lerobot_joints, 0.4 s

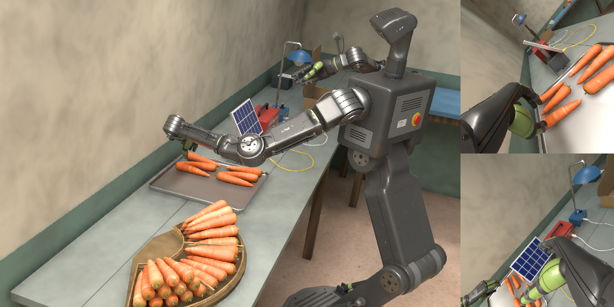R joints 82 33 -62 138 -133 92 -30, 416 10 388, 30 82 -49, 86 -45 -24, 96, tips 15 -12 123, 21 106 124, 4 106 125, -13 107 122, -28 104 102. L joints 37 49 -12 54 98 -80 -88, 540 433 110, 26 -19 -95, -42 86 -28, 34, tips 15 -22 124, 24 -71 126, 6 -71 125, -10 -40 66, -21 -39 59. Torso joints 463. Base. Camera -882 1528 915, 67 -62 -41, -64 -76 9
{"right_j1.pos": 81.8, "right_j2.pos": 33.2, "right_j3.pos": -62.5, "right_j4.pos": 138.0, "right_j5.pos": -133.3, "right_j6.pos": 91.6, "right_j7.pos": -30.2, "right_grip.pos": 100, "right_thumb_x.pos": 14.9, "right_thumb_y.pos": -12.0, "right_thumb_z.pos": 123.1, "right_index_x.pos": 21.1, "right_index_y.pos": 105.6, "right_index_z.pos": 124.2, "right_middle_x.pos": 3.9, "right_middle_y.pos": 106.3, "right_middle_z.pos": 125.3, "right_ring_x.pos": -12.5, "right_ring_y.pos": 106.7, "right_ring_z.pos": 121.6, "right_little_x.pos": -28.2, "right_little_y.pos": 104.4, "right_little_z.pos": 102.2, "left_j1.pos": 37.3, "left_j2.pos": 48.7, "left_j3.pos": -12.1, "left_j4.pos": 53.9, "left_j5.pos": 98.1, "left_j6.pos": -79.8, "left_j7.pos": -88.4, "left_grip.pos": 35, "left_thumb_x.pos": 14.7, "left_thumb_y.pos": -22.4, "left_thumb_z.pos": 124.4, "left_index_x.pos": 23.6, "left_index_y.pos": -71.4, "left_index_z.pos": 125.6, "left_middle_x.pos": 6.3, "left_middle_y.pos": -71.3, "left_middle_z.pos": 125.4, "left_ring_x.pos": -9.7, "left_ring_y.pos": -40.1, "left_ring_z.pos": 65.9, "left_little_x.pos": -21.0, "left_little_y.pos": -39.4, "left_little_z.pos": 59.3, "t1.pos": 462.5, "forward.pos": 0.0, "left.pos": 0.0, "turn_left.pos": 0.0}

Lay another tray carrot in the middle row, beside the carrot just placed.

{"right_j1.pos": 81.8, "right_j2.pos": 33.1, "right_j3.pos": -62.5, "right_j4.pos": 138.1, "right_j5.pos": -133.3, "right_j6.pos": 91.7, "right_j7.pos": -30.1, "right_grip.pos": 100, "right_thumb_x.pos": 14.9, "right_thumb_y.pos": -12.0, "right_thumb_z.pos": 123.1, "right_index_x.pos": 21.1, "right_index_y.pos": 105.6, "right_index_z.pos": 124.3, "right_middle_x.pos": 3.9, "right_middle_y.pos": 106.3, "right_middle_z.pos": 125.3, "right_ring_x.pos": -12.6, "right_ring_y.pos": 106.7, "right_ring_z.pos": 121.6, "right_little_x.pos": -28.2, "right_little_y.pos": 104.3, "right_little_z.pos": 102.2, "left_j1.pos": 38.1, "left_j2.pos": 43.9, "left_j3.pos": -12.7, "left_j4.pos": 47.3, "left_j5.pos": 97.1, "left_j6.pos": -77.7, "left_j7.pos": -94.7, "left_grip.pos": 35, "left_thumb_x.pos": 14.2, "left_thumb_y.pos": -21.8, "left_thumb_z.pos": 124.4, "left_index_x.pos": 23.5, "left_index_y.pos": -71.9, "left_index_z.pos": 126.0, "left_middle_x.pos": 6.3, "left_middle_y.pos": -71.4, "left_middle_z.pos": 125.4, "left_ring_x.pos": -9.7, "left_ring_y.pos": -40.0, "left_ring_z.pos": 65.9, "left_little_x.pos": -20.7, "left_little_y.pos": -39.4, "left_little_z.pos": 59.3, "t1.pos": 462.5, "forward.pos": -0.1, "left.pos": -0.2, "turn_left.pos": 0.0}
